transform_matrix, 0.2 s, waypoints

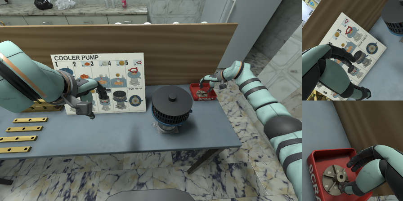R 658 -342 55, 0 0 -100, 83 56 0, 32, tips 13 16 104, 20 60 105, 6 61 105. L 379 142 272, 0 0 -100, -99 17 0, 59, tips 13 -3 104, 20 -75 105, 6 -75 105. Base. Head -2 41. Camera 151 -4 551, 65 -3 -76, -4 -100 1
right matrix: -0.561 0.828 -0.001 0.658 0.828 0.561 0.000 -0.342 0.001 -0.001 -1.000 0.055; gripper: 0.032; thumb: 0.013 0.016 0.104; index: 0.020 0.060 0.105; middle: 0.006 0.061 0.105
left matrix: -0.172 -0.985 0.003 0.379 -0.985 0.172 0.000 0.142 -0.001 -0.002 -1.000 0.272; gripper: 0.059; thumb: 0.013 -0.003 0.104; index: 0.020 -0.075 0.105; middle: 0.006 -0.075 0.105
base: 0.000 0.000 0.000
head: -0.041 0.717

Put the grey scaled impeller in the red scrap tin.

right matrix: -0.561 0.828 -0.002 0.630 0.828 0.561 0.002 -0.342 0.002 -0.001 -1.000 0.099; gripper: 0.040; thumb: 0.013 0.011 0.104; index: 0.020 0.067 0.105; middle: 0.006 0.068 0.105
left matrix: -0.172 -0.985 0.003 0.378 -0.985 0.172 0.001 0.142 -0.002 -0.003 -1.000 0.272; gripper: 0.060
